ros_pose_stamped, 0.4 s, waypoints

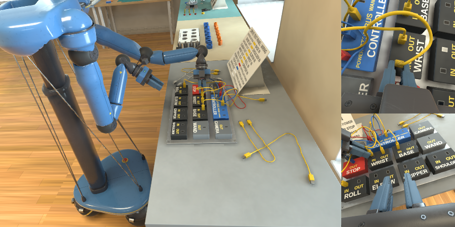R 384 -118 178, 70 -37 -61, -48 -88 -2, 25. L 626 -99 70, -20 -52 -83, -94 35 0, 15. Base. Camera 188 -1192 807, 17 78 -60, 96 -28 -9
right_pose: {position: {x: 0.3841, y: -0.1183, z: 0.1776}, orientation: {x: 0.869, y: -0.227, z: 0.429, w: 0.098}}
right_gripper: {position: 0.0246}
left_pose: {position: {x: 0.6259, y: -0.0990, z: 0.0702}, orientation: {x: 0.546, y: -0.786, z: 0.166, w: 0.240}}
left_gripper: {position: 0.0148}
base: {forward: 0.0000, left: 0.0000, turn_left: 0.000}

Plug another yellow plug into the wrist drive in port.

right_pose: {position: {x: 0.3855, y: -0.1183, z: 0.1777}, orientation: {x: 0.869, y: -0.228, z: 0.427, w: 0.099}}
left_pose: {position: {x: 0.6263, y: -0.0992, z: 0.0528}, orientation: {x: 0.550, y: -0.785, z: 0.153, w: 0.241}}
left_gripper: {position: 0.0000}
base: {forward: 0.0004, left: -0.0004, turn_left: -0.001}
